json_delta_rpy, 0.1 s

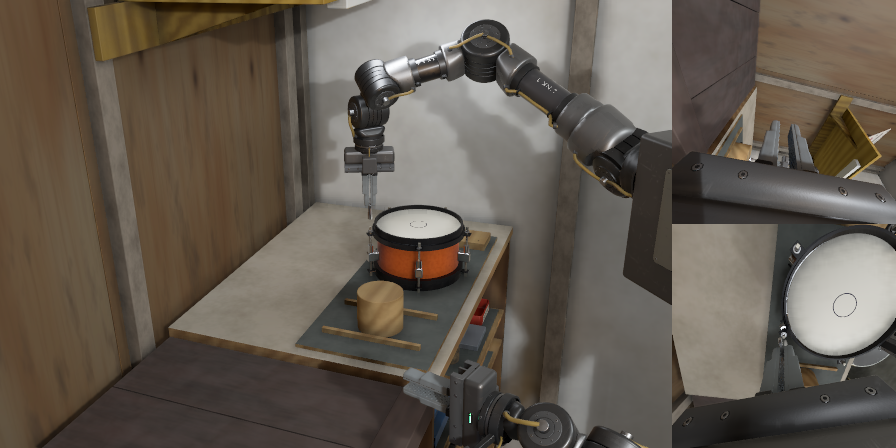R 410 -689 209, 0 0 -100, -93 37 0, 4. L 618 -36 189, 51 -86 -2, 1 -1 100, 14. Camera 1016 764 821, -31 -87 -39, -94 35 -3

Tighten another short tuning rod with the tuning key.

{"right": {"position": {"x": -0.2, "y": 0.0, "z": -7.0}, "grip": 0.00}}
